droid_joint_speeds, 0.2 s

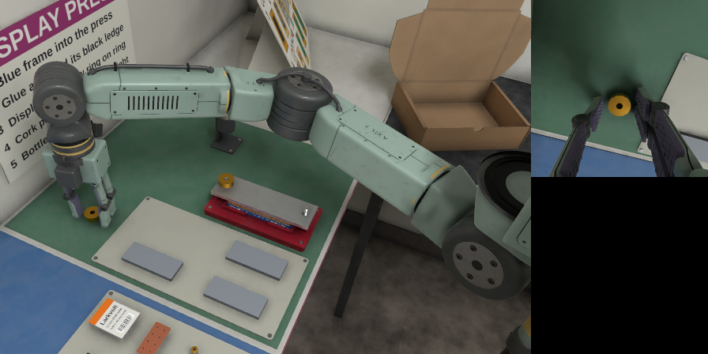R joints 9 94 -83 68 91 -98 -66, 799 270 19, 0 0 -100, -82 -57 0, 43. Torso joints 574. Base. Camera 222 516 661, 45 -57 -69, -75 -66 6

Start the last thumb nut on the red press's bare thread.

[0.00, 0.00, 0.00, 0.00, 0.00, 0.00, 0.00, 0.81, 0.000, 0.000, 0.000, 0.00]
